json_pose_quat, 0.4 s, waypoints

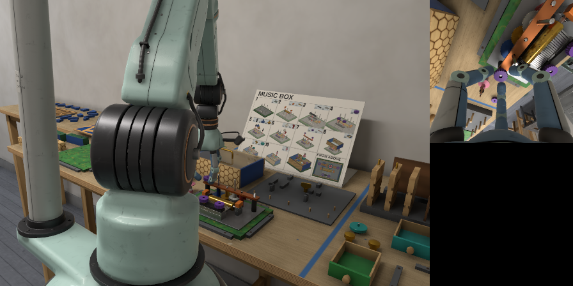R 408 239 77, 0 1 -100, -100 -6 0, 32, tips 0 -24 146, 21 12 146, -20 12 146. Base. Camera -289 -337 466, 75 59 -30, 62 -78 1
{"arm": {"position": [0.408, 0.239, 0.077], "rotation": [0.002, -0.729, 0.684, 0.002], "gripper": 0.032, "thumb": [0.000, -0.024, 0.146], "index": [0.021, 0.012, 0.146], "middle": [-0.020, 0.012, 0.146]}, "base": [0.000, 0.000, 0.000]}

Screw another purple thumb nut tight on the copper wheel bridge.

{"arm": {"rotation": [0.002, -0.729, 0.685, 0.002], "gripper": 0.022, "thumb": [0.000, -0.019, 0.146], "index": [0.017, 0.010, 0.146], "middle": [-0.016, 0.010, 0.146]}, "base": [0.000, 0.001, 0.001]}
